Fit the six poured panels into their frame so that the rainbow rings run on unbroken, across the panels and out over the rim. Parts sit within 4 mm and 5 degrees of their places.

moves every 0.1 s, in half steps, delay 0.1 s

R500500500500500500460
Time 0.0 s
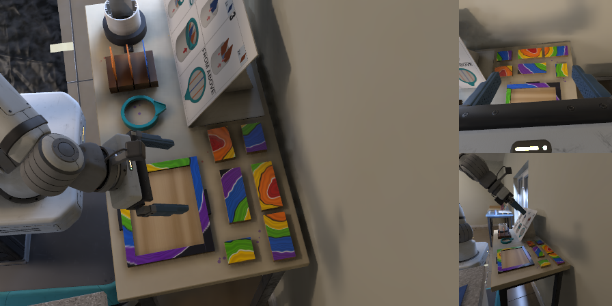C565 R484714338570568522524507403110e378653388

R501500501500498500460
R503502506499494501460
R508508520497484503460
R516516537493470504463
R523524557490452507500
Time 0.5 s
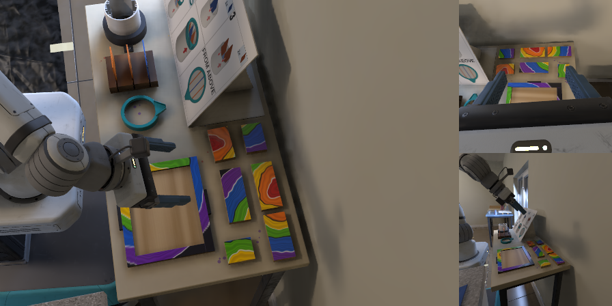C565 R485715341567569526531506405086e378653387

R529530569488440508500
R531532578490432507500
R532532579491430505500
R532532579491428505500
R532534579493428504500
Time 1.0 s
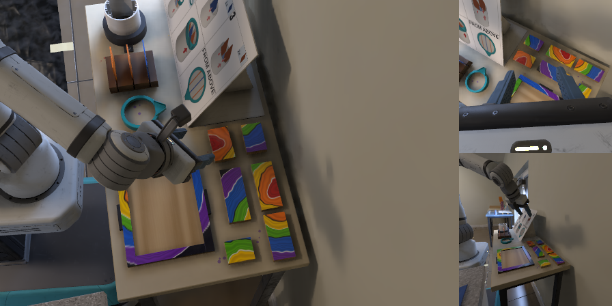C565 R493723359542576550576501435063e389651376

R531534580494428503500
R531534580496430501500
R531532580499430501500
R531532578500432500500
R527530568501440499500
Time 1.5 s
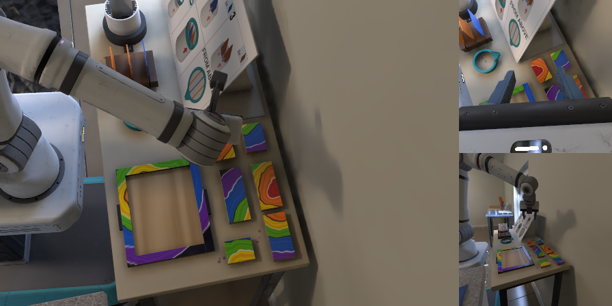C565 R501731379504579561600501492063e412653368

R521522555500452497500
R513514534500470497500
R506506516501484499500
R501502504
hold
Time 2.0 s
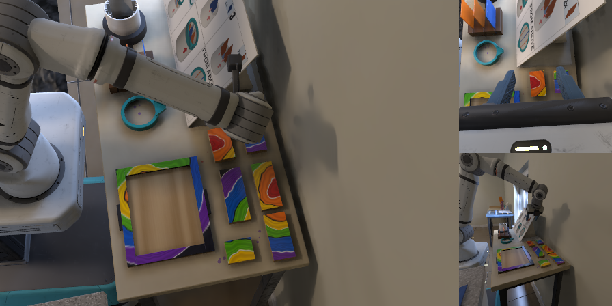C565 R505735389486579560597500523063e427658368

hold
hold
hold
R500502500
R500512500e500512500
R500526500e500528500
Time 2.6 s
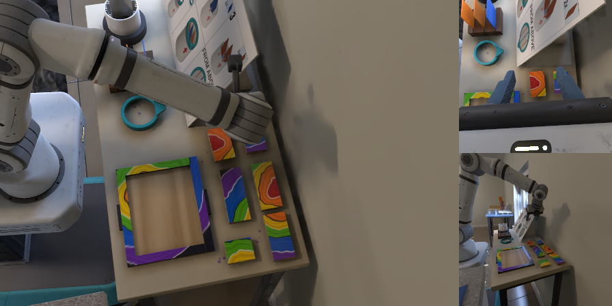C565 R505736389486579560597500523063e427658368

R500540500e500542500
R500548500e500546500
R500556500e503546500
R500552500e503544500
R500546500e500542500
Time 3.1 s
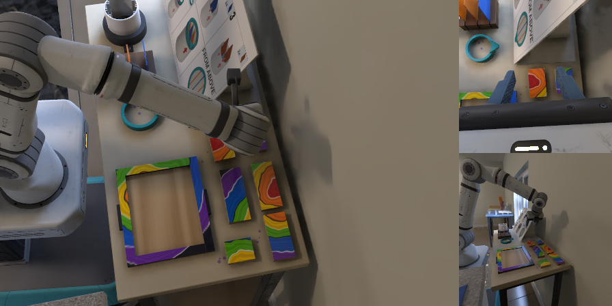C565 R505747389486579560597500523063e427667368

R499542499e500542500
R500540500e499542501
R500542500e499544501
R500542500e499544501
R500542500e500544500
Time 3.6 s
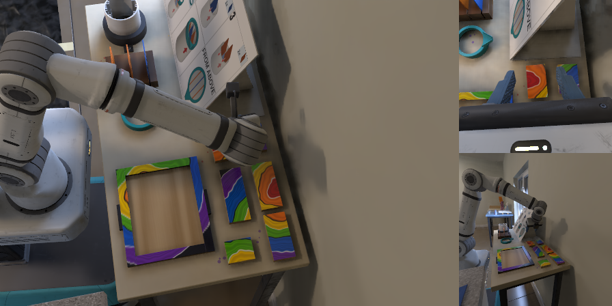C565 R505758389486579560597500523063e427678368

R500542500e500544500
R500544500e500544500
R500544500e500544500
R500542500e500544500
R500538500e497544500
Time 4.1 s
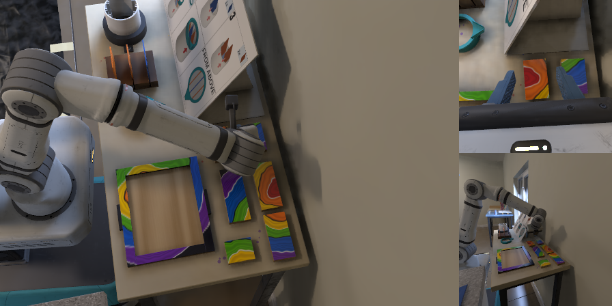C565 R505769389486579560597500523063e427689368

R500530500e496542501
R499516499e496526501
hold
hold
hold
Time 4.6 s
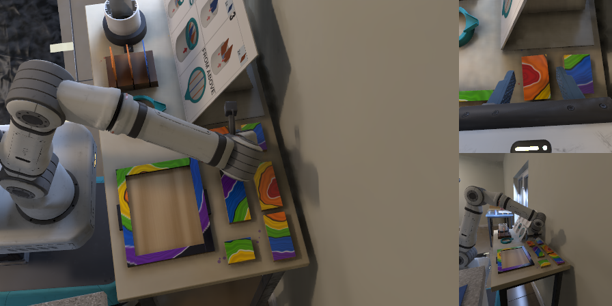C565 R505774389486579560597500523063e427697368

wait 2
R500504503
R498510504
R497520506
R495528507499498501500
R497532508
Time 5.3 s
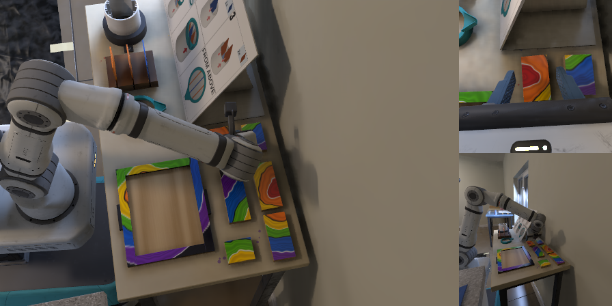C565 R505776389486579560597500523063e427697368

R498532507
R498522504
R499514501
hold
hold
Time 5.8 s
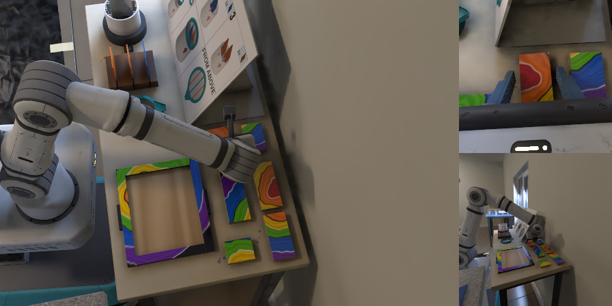C565 R504783391485579560597501523063e429698368

R500500500
R500500500500500500475
hold
hold
hold
hold
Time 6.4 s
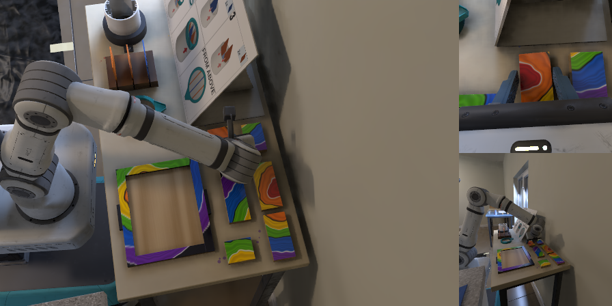C565 R504783391485579560597501523049e429698368

hold
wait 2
R500494500
R500486500
R499470499497496497500
R493454495496492493500
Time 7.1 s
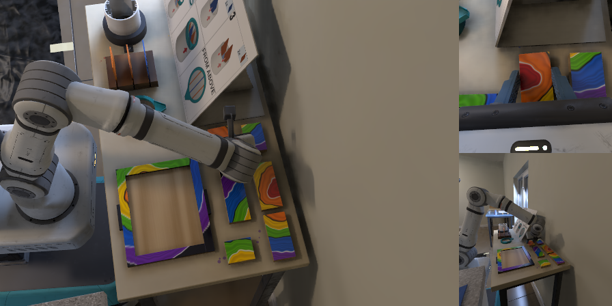C565 R504782391485579560597501523048e429698369

R485448490492480483500
R477452484487466474500
R470468479480450467500
R464484473476438462500
R462496470473432462500
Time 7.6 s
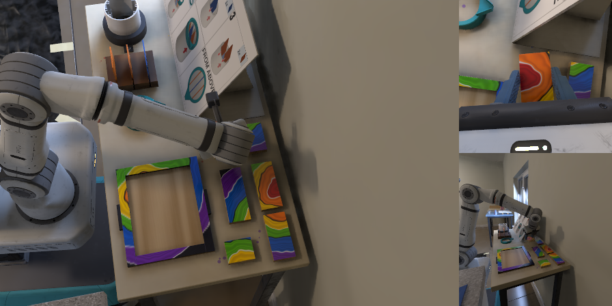C565 R500771388487586549588488545048e419694371

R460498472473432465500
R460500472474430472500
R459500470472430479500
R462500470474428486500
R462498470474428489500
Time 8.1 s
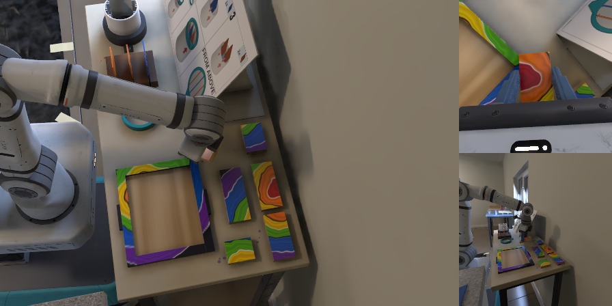C565 R490771380491597521541485590048e405691373

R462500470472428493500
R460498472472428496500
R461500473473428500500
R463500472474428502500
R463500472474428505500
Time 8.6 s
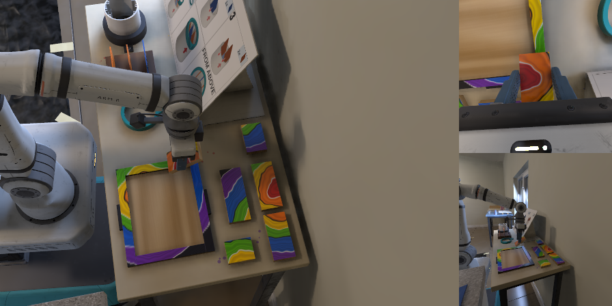C565 R480771373492599492478506597048e394691374

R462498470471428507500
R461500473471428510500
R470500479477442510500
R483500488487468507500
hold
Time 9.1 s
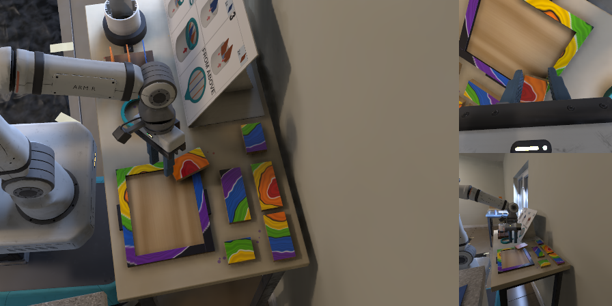C565 R471771366498595467426521564038e383691373

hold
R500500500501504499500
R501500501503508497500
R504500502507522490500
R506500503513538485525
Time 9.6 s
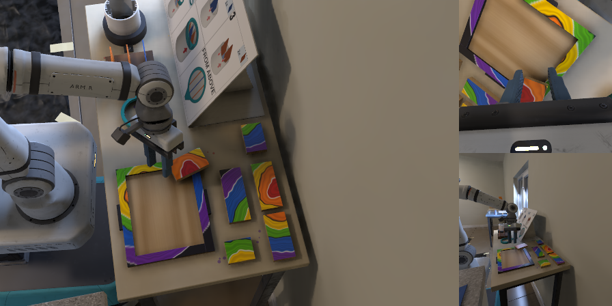C565 R470771366499594466425522562038e382691372

R507500505519554480500
R510500505522562477500
R510502505525568477500
R511500506526570478500
R511500506528572480500
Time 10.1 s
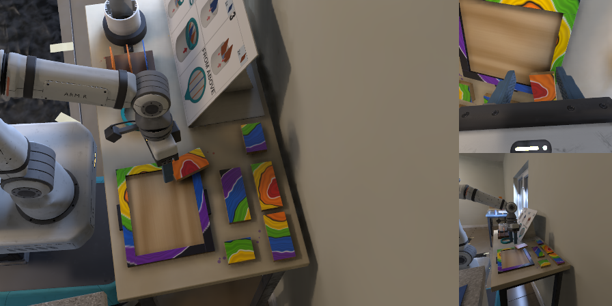C565 R472771367503598481464519591063e380691373

R511500506526572481500
R510502505526572484500
R510500505527572485500
R510500505529572487500
R511500506529572490500
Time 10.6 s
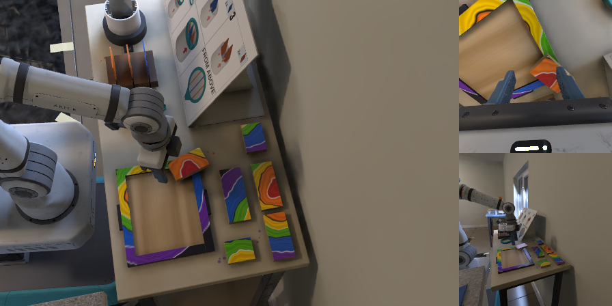C565 R475772368513599499528498596063e377692375

R511502506530572491500
R511502506531570493500
R508500506533570494500
R510500505533570497500
R511500506534570498500
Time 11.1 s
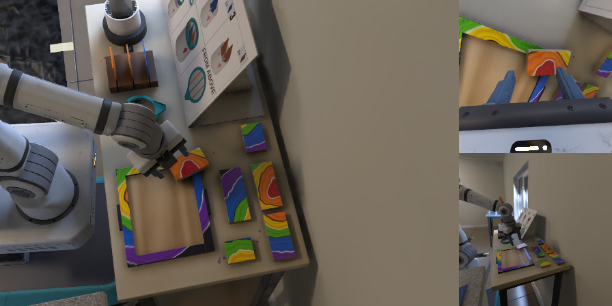C565 R478772370524596513578473557063e374692377

R511502506534570498500
R511502506535570500500
R510500505537570501500
R510500505540568502500
R510500505540566502500
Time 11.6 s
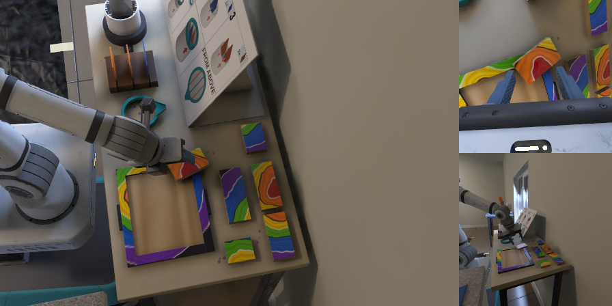C565 R480772371536591522593465491063e372693379

R511502506539566504500
R511502506541566506500
R511502506542564507500
R508500506541560506500
R507500505535550506500
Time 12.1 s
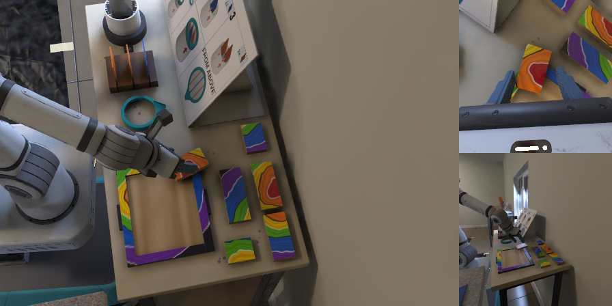C565 R483773373548583528571482432063e370693380

R506500503527536505500
R504500502514520503500
R501502501507510502500
hold
hold
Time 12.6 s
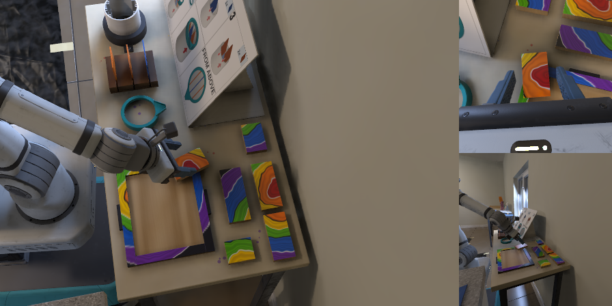C565 R484773374554579530548500413063e369694381

hold
R503502500
R506508503
R508516506499498501500
R511524509
R512528508
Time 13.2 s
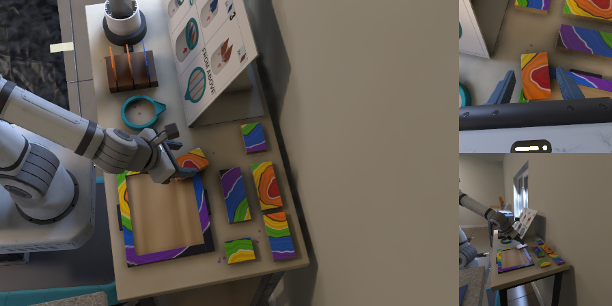C565 R485775374554579530548500412063e371693380

R510528505
R504520502
R501512501
hold
R500502500
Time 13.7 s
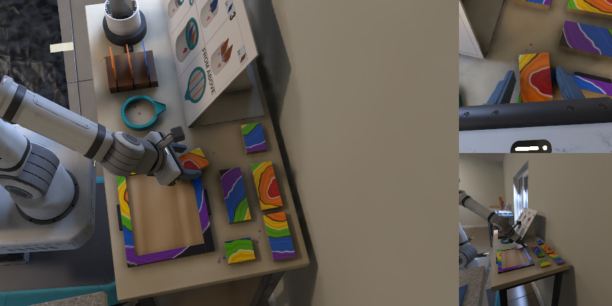C565 R487780375553579530549500413063e375692378

hold
R500500500500498500475
hold
hold
hold
hold
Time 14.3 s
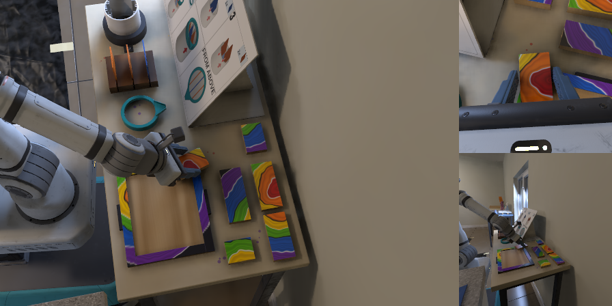C565 R487780375553579530550500413049e376692378

hold
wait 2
R500494500
R499488499
R496472498497498500500
R490460495496492498500
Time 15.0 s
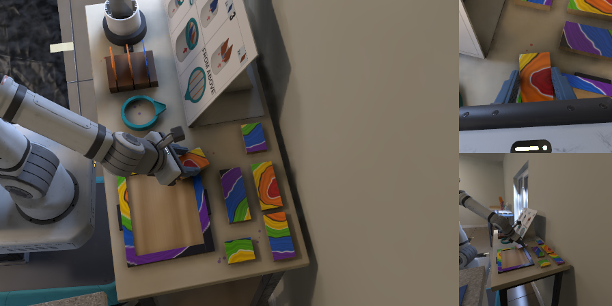C565 R487779375553579530550500413048e375692378

R479456489489476494500
R468464480482460492500
R456480473476444492500
R446492468475434496500
R440500465479428503500
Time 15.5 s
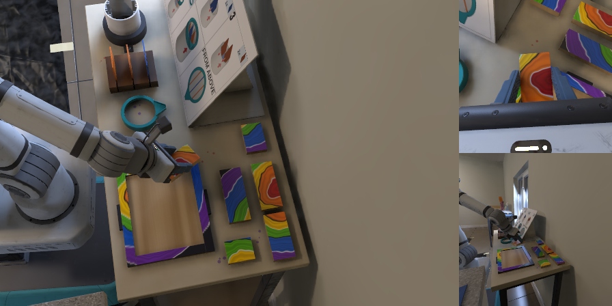C565 R481771372548581534570488429048e370694382

R439502464484424509500
R440504465494422514500
R442506467505424517500
R447512470515430519500
R454518471520440522500
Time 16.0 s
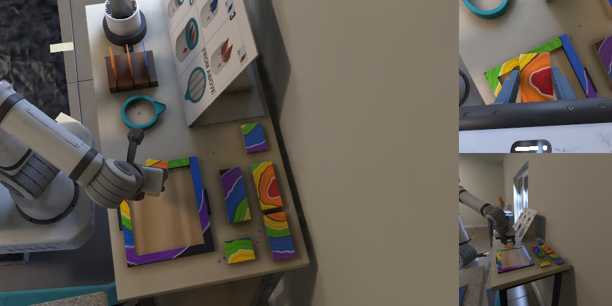C565 R465771364516586549599489487048e381692381

R468522480518456516500
R481520488512474510500
R490514495506488503500
R496508498
hold
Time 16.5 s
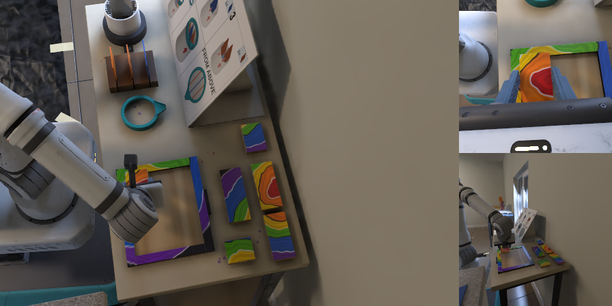C565 R458775359489579560598499520048e395691372

hold
hold
R501504501
R500506503
R500508506499498501500
R500508506
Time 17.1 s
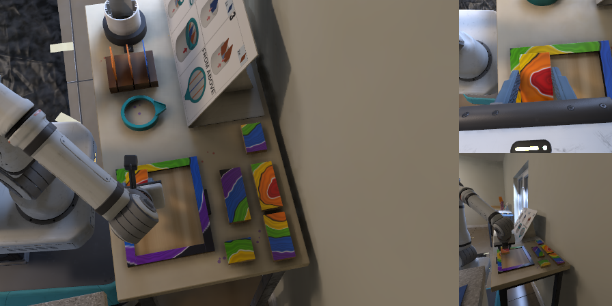C565 R458776360489579560598499520048e395691372

R500510503
R500512500
R500512500
R499512501
R499512501
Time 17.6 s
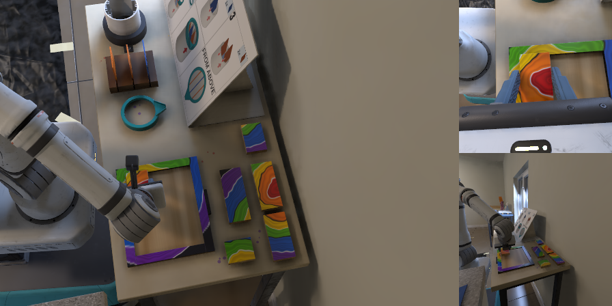C565 R458779360488579560598499521048e396691372

R499510501
R497508500
R494508503
R494508503
hold
